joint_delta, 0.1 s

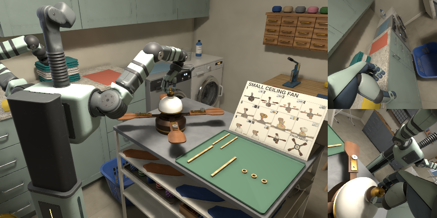R joints 136 22 -6 64 -8 -105 -155, 471 -358 234, 0 -1 -100, -85 53 0, 24, tips 13 17 105, 17 56 105, 3 53 105, -10 56 102. L joints 170 62 44 123 79 -9 -28, 426 331 282, 0 0 -100, -99 -17 0, 48, tips 13 -9 104, 17 -70 106, 4 -70 105, -10 -71 103. Torso joints 726. Base. Camera -764 -667 712, 87 25 -42, 27 -96 -1

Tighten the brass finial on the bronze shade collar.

R500500500500500500500496t499500500i500496500m500495500r500496500 L500500500500500500500501t500500500i501500499m500499501r500500500 B500500500
